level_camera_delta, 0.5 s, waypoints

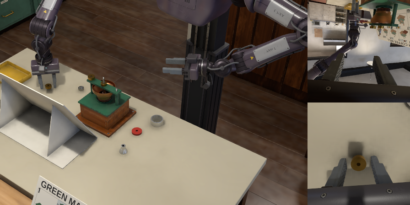R -417 1185 1548, 0 100 0, -98 0 -18, 44. L 81 972 1407, -97 12 21, -21 0 -98, 53. Base. Camera 1200, 2 63 77, 100 -3 0

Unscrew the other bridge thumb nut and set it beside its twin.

R543428471500563500500 L500500500 B500500500
